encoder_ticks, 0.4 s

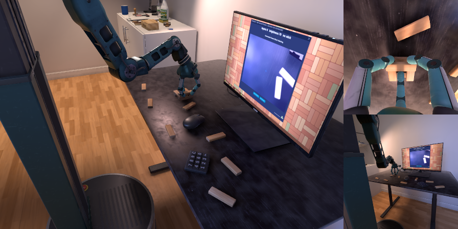R joints -23 18 88 -30 -79 -131, 511 127 780, 1 0 -100, -89 46 0, 39, tips 0 -26 152, 22 13 151, -27 16 153. Torso joints 655. Base. Camera 82 -748 1282, 31 78 -55, 93 -37 0
1782,2250,3045,1702,1153,562,39,0,-26,152,22,13,151,-27,16,153,655,0,0,2048

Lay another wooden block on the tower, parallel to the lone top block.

1785,2249,3066,1705,1137,549,46,0,-31,152,27,15,152,-27,16,153,655,0,0,2048
